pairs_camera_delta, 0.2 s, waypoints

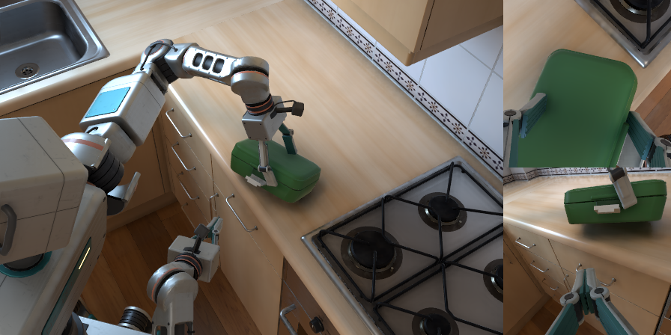R -83 135 1355, 27 -39 88, 95 23 -19, 0. L 75 -6 1427, 30 74 61, -45 67 -59, 106. Camera 1205, 0 -63 -78

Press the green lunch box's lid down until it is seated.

R: position x=+1 y=+0 z=+0 grip=+1 | L: position x=-4 y=+15 z=+2 rotation rx=+7.5 ry=+2.8 rz=+0.3 grip=-2
